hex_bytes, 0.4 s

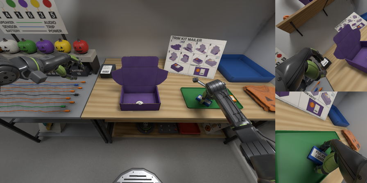R 454 555 456, 1 100 0, 76 -1 65, 55, tips 15 9 124, 24 78 126, 6 80 125, -10 40 66, -21 39 60. L -268 277 385, 19 89 42, -34 46 -82, 35, tips 15 -22 124, 24 -72 126, 6 -72 125, -10 -40 66, -21 -39 60. Base. Head 0 46. Camera 573, 0 72 69, 100 0 0

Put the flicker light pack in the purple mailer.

80080080080080080083A7F57D47FF8007AE7F98007CE7FF8008008008008008008037FE804800800800A15800800800800800800800800800800800800800800800800800800800800
